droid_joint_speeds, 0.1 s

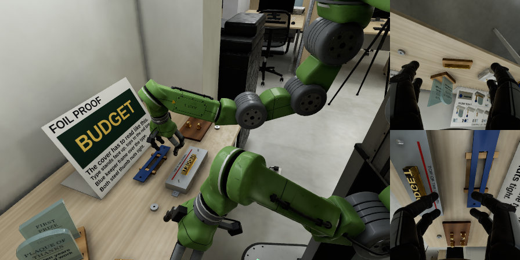R joints -4 12 48 48 107 149 139, 562 -211 908, -8 -20 -98, 94 -34 -1, 59, tips 19 -37 147, 18 38 146, -18 38 147, -18 -37 147. L joints 4 -41 74 92 139 120 49, 482 228 986, 47 3 -88, -7 100 0, 126, tips 18 74 147, 18 -74 147, -18 -74 147, -18 74 147. Torso joints 724. Base. Camera 415 487 1478, 5 -82 -57, -100 -6 -1

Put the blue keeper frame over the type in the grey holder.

[0.21, 0.89, -1.12, -0.02, 1.16, -0.82, 0.58, 0.53, 0.000, 0.000, 0.000, 0.000, 0.000, 0.000, 0.000, 0.000, 0.000, 0.000, 0.000, 0.000, 0.00, 0.00, 0.00, 0.00, 0.00, 0.00, 0.00, 0.00, 0.000, 0.000, 0.000, 0.000, 0.000, 0.000, 0.000, 0.000, 0.000, 0.000, 0.000, 0.000, 0.000, 0.000, 0.000, 0.00]
